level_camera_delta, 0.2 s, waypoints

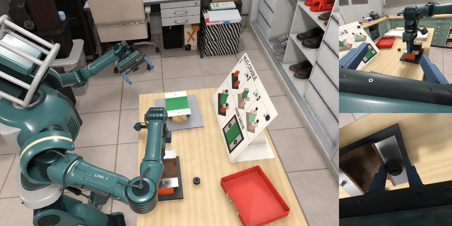R -91 909 729, 0 100 1, 7 -1 100, 38. L -176 733 1035, 51 7 -86, -83 33 -46, 110. Base. Camera 997, -4 69 73, 100 6 0

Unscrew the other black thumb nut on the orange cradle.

R500500500500608501500 L500500500 B500500500
